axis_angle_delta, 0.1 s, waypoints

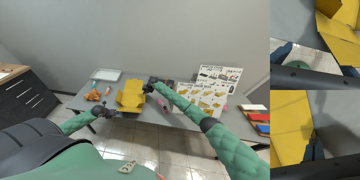R 798 178 861, 8 35 -93, 27 -91 -31, 2. L 462 342 858, 49 -25 -84, 23 -89 39, 110. Base. Head 21 45. Camera 135 33 1578, 66 25 -71, 36 -93 0

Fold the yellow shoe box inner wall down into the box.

right position: -0.1 0.0 -0.2; rotation: -0.58 0.04 0.82 1.1; gripper: 0.0
left position: 3.4 1.4 2.6; rotation: -0.18 0.03 -0.98 8.0
base: 0.0 0.0 0.0
head: -0.1 0.0
